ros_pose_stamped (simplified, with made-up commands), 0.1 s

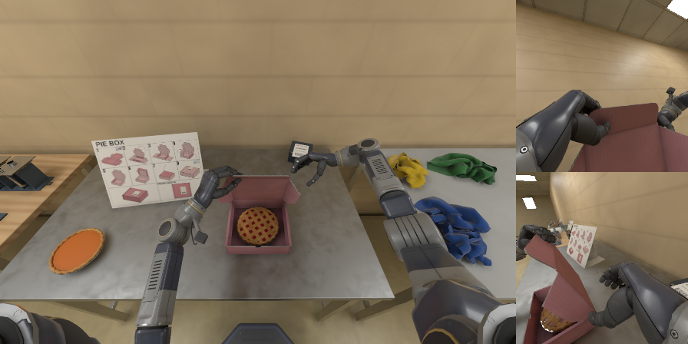R 598 -165 205, -39 60 -70, 72 67 18, 60, tips 15 9 125, 21 84 125, 4 84 125, -12 85 122, -27 87 109. L 517 64 284, 59 -77 -25, -39 0 -92, 0, tips 19 -41 122, 22 -56 125, 4 -50 123, -12 -49 122, -28 -51 109. Base. Head 0 45. Camera 114 -1 713, 71 0 -71, 0 -100 0
right_pose: {position: {x: 0.5982, y: -0.1646, z: 0.2049}, orientation: {x: -0.338, y: -0.857, z: -0.228, w: 0.315}}
right_gripper: {position: 0.0602}
right_thumb: {thumb_x: 0.0150, thumb_y: 0.0091, thumb_z: 0.1247}
right_index: {index_x: 0.0209, index_y: 0.0844, index_z: 0.1254}
right_middle: {middle_x: 0.0040, middle_y: 0.0842, middle_z: 0.1253}
right_ring: {ring_x: -0.0124, ring_y: 0.0851, ring_z: 0.1218}
right_little: {little_x: -0.0272, little_y: 0.0873, little_z: 0.1094}
left_pose: {position: {x: 0.5174, y: 0.0638, z: 0.2842}, orientation: {x: -0.366, y: 0.700, z: -0.604, w: 0.105}}
left_gripper: {position: 0.0000}
left_thumb: {thumb_x: 0.0185, thumb_y: -0.0405, thumb_z: 0.1223}
left_index: {index_x: 0.0220, index_y: -0.0562, index_z: 0.1255}
left_middle: {middle_x: 0.0039, middle_y: -0.0497, middle_z: 0.1233}
left_ring: {ring_x: -0.0122, ring_y: -0.0494, ring_z: 0.1219}
left_little: {little_x: -0.0278, little_y: -0.0507, little_z: 0.1092}
base: {forward: 0.0000, left: 0.0000, turn_left: 0.000}
head: {pan: 0.000, tilt: 0.785}

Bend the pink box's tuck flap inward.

right_pose: {position: {x: 0.5987, y: -0.1644, z: 0.2046}, orientation: {x: -0.338, y: -0.857, z: -0.227, w: 0.315}}
right_gripper: {position: 0.0609}
right_thumb: {thumb_x: 0.0152, thumb_y: 0.0088, thumb_z: 0.1247}
right_index: {index_x: 0.0206, index_y: 0.0846, index_z: 0.1253}
right_middle: {middle_x: 0.0040, middle_y: 0.0843, middle_z: 0.1254}
right_ring: {ring_x: -0.0124, ring_y: 0.0852, ring_z: 0.1219}
left_pose: {position: {x: 0.5165, y: 0.0633, z: 0.2699}, orientation: {x: -0.318, y: 0.689, z: -0.631, w: 0.159}}
left_thumb: {thumb_x: 0.0174, thumb_y: -0.0599, thumb_z: 0.1136}
left_index: {index_x: 0.0196, index_y: -0.0372, index_z: 0.1180}
left_middle: {middle_x: 0.0046, middle_y: -0.0455, middle_z: 0.1213}
left_ring: {ring_x: -0.0122, ring_y: -0.0492, ring_z: 0.1219}
left_little: {little_x: -0.0278, little_y: -0.0506, little_z: 0.1092}
